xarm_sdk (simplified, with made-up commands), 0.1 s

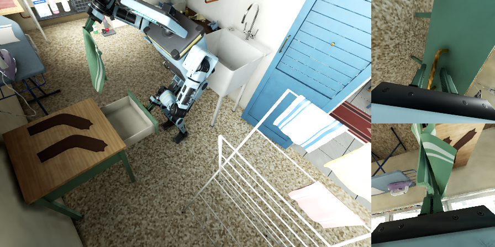R 532 -221 1235, 70 0 -71, 1 100 1, 3. L 320 -3 605, 77 -1 -64, 64 1 77, 35. Base. Camera 797 888 1806, -43 -40 -81, -77 63 10
right.set_servo_cartesian([531.6, -221.4, 1235.3, 179.6, 44.8, 179.1])
right.set_gripper_position(23)
left.set_servo_cartesian([320.1, -2.7, 604.8, 129.8, 0.8, 89.8])
left.set_gripper_position(273)
base.move(0.0, 0.0, 0.0)

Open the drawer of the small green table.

right.set_servo_cartesian([531.5, -221.4, 1235.5, 179.6, 44.8, 179.0])
right.set_gripper_position(1)
left.set_servo_cartesian([316.5, -1.3, 610.3, 129.8, 0.5, 89.8])
base.move(0.0, -0.2, 0.0)
